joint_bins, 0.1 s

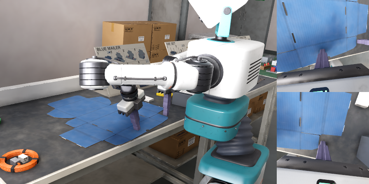R joints 83 44 -96 126 -101 86 -95, 340 -159 812, 0 -3 -100, -4 -100 3, 0. L joints 91 49 -108 125 87 -54 72, 350 88 816, -1 -38 -93, -4 -93 38, 0. Torso joints 312. Base. Camera -281 1076 1350, 52 -80 -30, -83 -56 7

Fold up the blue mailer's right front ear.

128 125 128 127 128 129 130 0 128 128 128 128 128 128 128 0 128 128 128 128
